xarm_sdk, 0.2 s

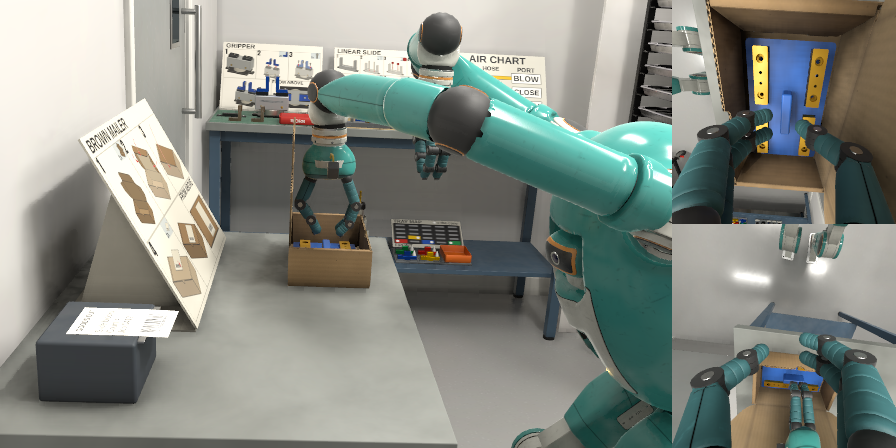R 390 -92 173, 2 0 -100, -19 98 0, 33, tips 0 -25 145, 12 25 146, -12 25 146. L 563 -39 73, -4 -1 -100, 100 1 -4, 24, tips 0 21 145, 12 -20 147, -12 -20 146. Base. Camera 621 1230 451, -5 -96 -28, -100 4 5
right.set_servo_cartesian([390.0, -91.9, 173.4, -179.9, 1.0, -169.1])
right.set_gripper_position(222)
right.move_thumb(0.0, -25.4, 145.1)
right.move_index(11.5, 24.6, 146.2)
right.move_middle(-11.5, 24.6, 146.2)
left.set_servo_cartesian([563.5, -38.7, 73.5, -177.8, 0.3, 90.8])
left.set_gripper_position(164)
left.move_thumb(0.0, 21.1, 145.1)
left.move_index(11.5, -20.4, 146.6)
left.move_middle(-11.5, -20.1, 146.4)
base.move(0.0, 0.0, 0.0)

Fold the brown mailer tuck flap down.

right.set_servo_cartesian([424.0, -125.8, 173.4, -178.6, 2.2, -154.1])
right.set_gripper_position(226)
right.move_thumb(0.0, -25.8, 145.0)
right.move_index(11.5, 25.0, 146.3)
right.move_middle(-11.5, 25.0, 146.3)
left.set_servo_cartesian([556.8, -34.5, 118.5, -182.3, 0.5, 90.7])
left.set_gripper_position(166)
left.move_thumb(0.0, 21.3, 145.1)
left.move_index(11.5, -20.1, 146.5)
left.move_middle(-11.5, -20.2, 146.3)
base.move(0.1, -0.2, 0.0)
